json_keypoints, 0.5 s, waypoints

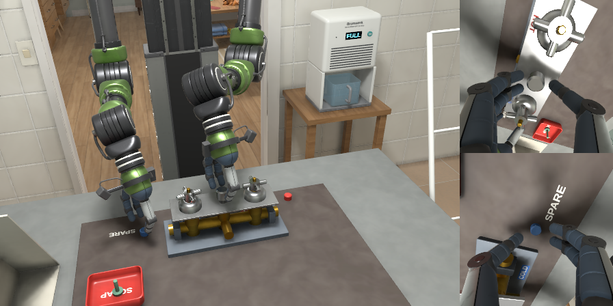R 541 -189 55, -6 -3 -100, -91 -42 7, 40, tips 0 -29 146, 12 28 147, -12 28 147. L 578 0 135, -7 -2 -100, 96 26 -7, 38, tips 0 28 145, 12 -27 147, -12 -27 146. Base. Camera 1346 -131 693, -84 17 -51, 22 98 -4
{"right": {"points": [548.4, -185.9, 174.8, 567.9, -176.9, 53.0, 513.9, -201.9, 57.1], "thumb": [0.0, -29.0, 145.7], "index": [11.5, 27.9, 146.7], "middle": [-11.5, 27.6, 146.8]}, "left": {"points": [586.1, 1.8, 255.1, 605.5, 7.3, 133.4, 550.0, -7.7, 137.5], "thumb": [0.0, 28.0, 145.1], "index": [11.5, -26.9, 146.6], "middle": [-11.5, -26.7, 146.4]}, "base": [0.0, 0.0, 0.000]}

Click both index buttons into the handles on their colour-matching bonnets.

{"right": {"points": [548.1, -185.9, 174.9, 567.8, -176.9, 53.1, 513.5, -202.0, 57.3], "thumb": [0.0, -29.8, 145.5], "index": [11.5, 28.3, 146.8], "middle": [-11.5, 27.5, 146.8]}, "left": {"points": [561.1, 58.5, 295.3, 581.2, 67.4, 173.6, 527.2, 43.0, 177.5], "thumb": [0.0, 28.4, 144.9], "index": [11.5, -28.0, 146.5], "middle": [-11.5, -27.5, 146.3]}, "base": [0.1, 0.0, 0.000]}
